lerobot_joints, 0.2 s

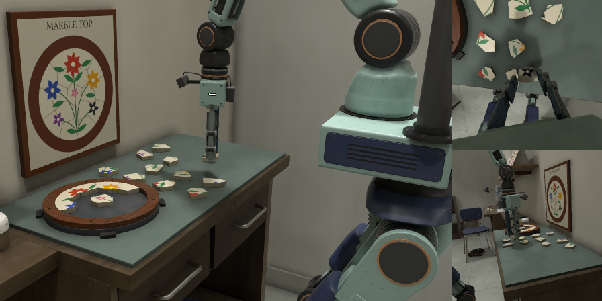R joints 2 33 -4 124 5 22 -33, 422 -44 86, 1 -1 -100, 38 -92 1, 50. Torso joints 368. Base. Camera -116 1009 468, 41 -86 -31, -90 -44 4
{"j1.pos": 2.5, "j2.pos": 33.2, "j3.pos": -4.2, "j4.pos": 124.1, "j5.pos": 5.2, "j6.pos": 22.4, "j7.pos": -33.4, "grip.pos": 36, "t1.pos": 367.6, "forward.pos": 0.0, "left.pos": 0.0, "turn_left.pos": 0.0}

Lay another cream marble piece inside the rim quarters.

{"j1.pos": -3.6, "j2.pos": 34.1, "j3.pos": -1.9, "j4.pos": 121.6, "j5.pos": 2.4, "j6.pos": 23.6, "j7.pos": -33.7, "grip.pos": 32, "t1.pos": 367.6, "forward.pos": 0.0, "left.pos": 0.0, "turn_left.pos": 0.0}
